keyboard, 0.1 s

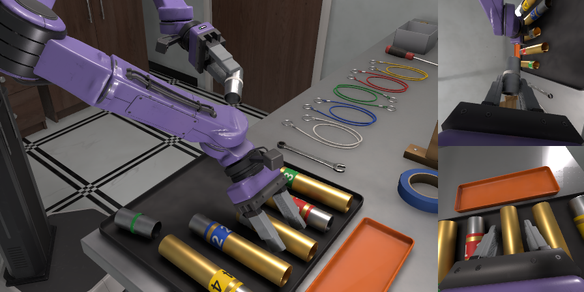R 116 522 498, 53 72 -45, -65 0 -76, 56. L 23 352 785, 59 33 -74, -10 93 34, 35. Camera 553, 0 56 83, 100 0 0

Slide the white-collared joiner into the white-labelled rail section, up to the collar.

R> x40 L> x10
